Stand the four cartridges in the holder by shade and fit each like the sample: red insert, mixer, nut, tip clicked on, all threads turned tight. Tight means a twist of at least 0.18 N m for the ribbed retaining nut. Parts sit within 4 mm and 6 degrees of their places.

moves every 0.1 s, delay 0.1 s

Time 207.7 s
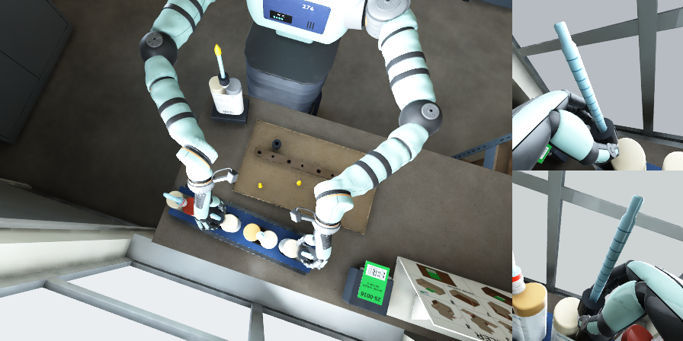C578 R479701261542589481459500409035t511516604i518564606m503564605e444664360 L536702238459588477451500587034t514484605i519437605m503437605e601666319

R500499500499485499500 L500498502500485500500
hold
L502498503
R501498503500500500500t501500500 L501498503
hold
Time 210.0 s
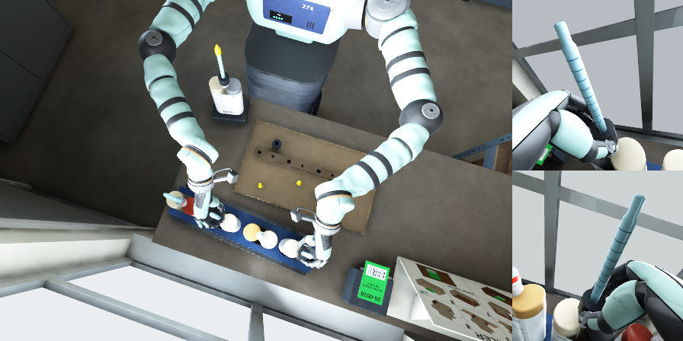C578 R479701261538588473442500418024t512521604i518558605m503558605e445661360 L536702238456589486468500595024t513478604i517441605m503442605e603666319

R502498503500540500500 L501498497499539501500
R501498503500524501500i499488496 L500498499499524501500
hold
R500497503500502500500t503515496i499490497
Rt503512497i499492498m501495499
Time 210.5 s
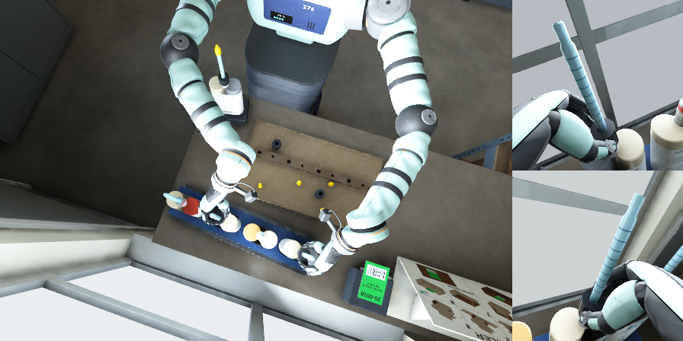C578 R480702260518588457408500461024t512522604i518558605m503559605e458658356 L536702237454588510523500597024t514479604i517442605m503443605e601672319

hold
Rt502512497i499491498
hold
Rt501506499i500495499m500498499 Lt500491498i500506499m500502500
R500498503500499500500t501500500i501500500m500499500 Lt501500500i500501500m500501500
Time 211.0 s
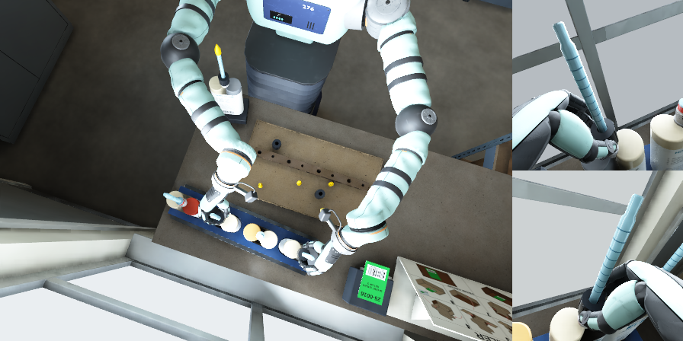C578 R480701261518588457408500461025t513521604i518558605m504559605e459658356 L536702237454588510522500597024t514479604i517442605m503443605e601672319

Rt500499500i500501500m500501500 Lt500501500i500499500m500499500
Rt500499500i500501500m500502500 Lt500501500i500498500m500498500
R499498501500492500500t500498500i500502500m500502500 L500498503500491500500t500501500i500498500m500497500
R498499501500477500500t500497500i500502500m500503500e477501507 L500498504501477499500t500502500i500497500m500497500
R497499501500464499500t500496500i500503500m500503500 L499498505500465499500t499504500i500497500m500496500
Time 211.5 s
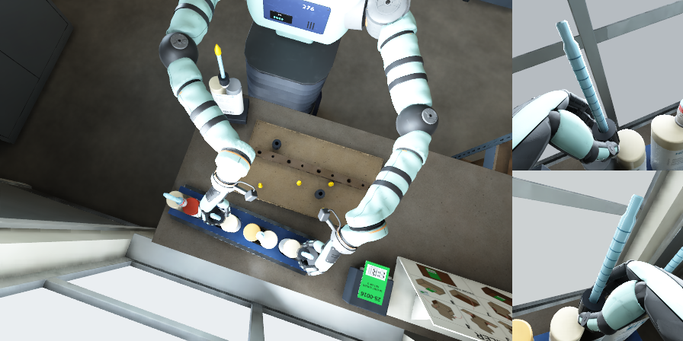C578 R480701260522588459412500452030t513519604i518561606m504562606e453658357 L537702238453588506512500599030t514482605i518439606m503440605e604670319

R496499501500455499500m500502500 L498498506500456500500
R496498499500453499500 L497498505500454501500t499502500m501498500
R496498498499457499500 L497498504499456500500
R498499499498468499500i499500500 L498498503499468500500
R500500501499485499500 L500498502500485500500
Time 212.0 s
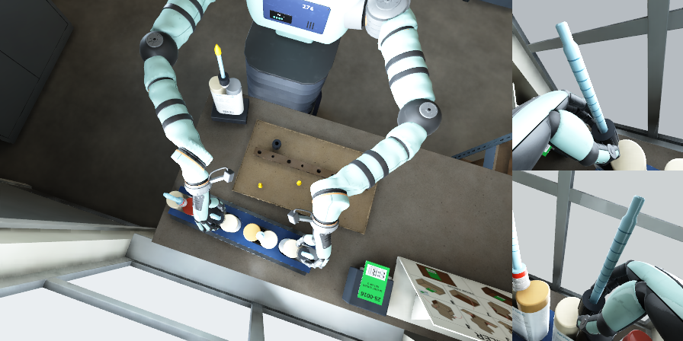C578 R479701260545588487471500404036t512516604i518564606m504564606e445667360 L536701238462588471439500579036t513485605i518436606m504437605e595664318

R501499502 L501498502
L501497503500499499500
hold
hold
Rt500506500i500494500m500494500 L499499501500501500500t500494500i500506500m500506500
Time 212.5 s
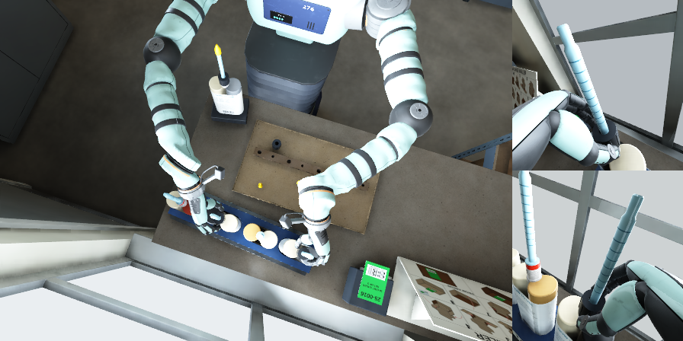C578 R479701260546588490479500402036t512515604i518564606m504564606e445668360 L536701238465588468433501574036t513485605i518436606m504437605e594664318

Rt500510500m500489500 Lm500511500
R501498502t500505500i500493500m500494500 Lt500494500i500506500m500505500
Rt500499500i500493500m500499500 Lt499499500i500506500m500503500
Rt501507498i500494498m500497498 Lt500494499i500503499m500502499
R501498502500503501500t502516496i500491497m500494498 L501499502500503500500t500486496i500507497m500505498
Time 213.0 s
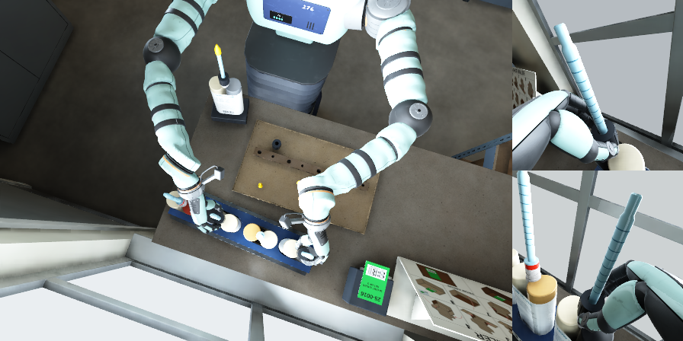C578 R479701260546588490479500402027t512519605i518558606m504558606e445668360 L536701238465588468434500575027t513482605i518442606m504443606e594664318

R501498503500516501500i500493497 L501499501500515500500t501481495i500510497m500506498e512500501
R501498505500530500500i500492498 L502498500500530500500t500485496i500508498m500505498
R502498506500540500500t502515496 L502498499501541500500t500484496i499510498m500506498
R503498504500546500500t502517495i499490497m500494497e526478492 L502499498501546500500t500483495i499511497m500507498
R503498503499546500500t502518495i499488496m500493497e538486487 L502498497500545501500t501481494i499512496
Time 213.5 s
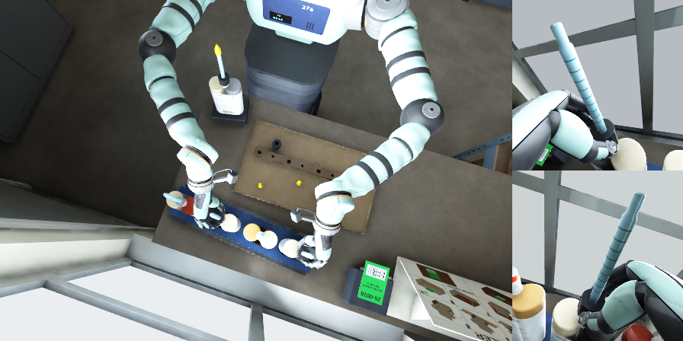C578 R479702261538588474443500418024t512521604i519557605m503558606e445661360 L536702238456589486468500595024t514480605i518443605m503443605e602665319

R502498503499540500500t502518495i499487496m500492497 L501498498499540502500
R501497503500524500500 L500498500499524502500
L500498502499508501500
R500497503500502500500 L499498503
Lt499487496i500508498m501505498
